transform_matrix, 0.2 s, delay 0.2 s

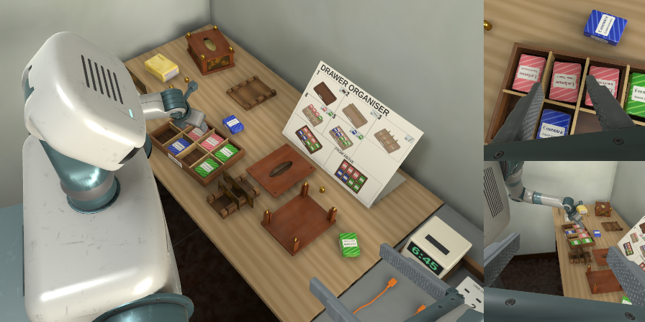R 388 -152 581, -22 91 -34, 97 19 -14, 128. L 309 681 91, 29 41 -86, 75 -66 -6, 64. Base. Camera 134 -376 1205, 20 60 -78, 95 -31 0
right matrix: 0.061 0.973 -0.224 0.388 0.361 0.188 0.914 -0.152 0.931 -0.137 -0.339 0.581; gripper: 0.128
left matrix: 0.593 0.749 0.294 0.309 0.630 -0.660 0.411 0.681 0.502 -0.059 -0.863 0.091; gripper: 0.064
base: 0.000 0.000 0.000

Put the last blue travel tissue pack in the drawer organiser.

right matrix: 0.061 0.973 -0.224 0.387 0.360 0.188 0.914 -0.152 0.931 -0.136 -0.339 0.581
left matrix: 0.355 0.919 0.171 0.361 0.721 -0.386 0.576 0.693 0.595 -0.082 -0.800 0.092; gripper: 0.068
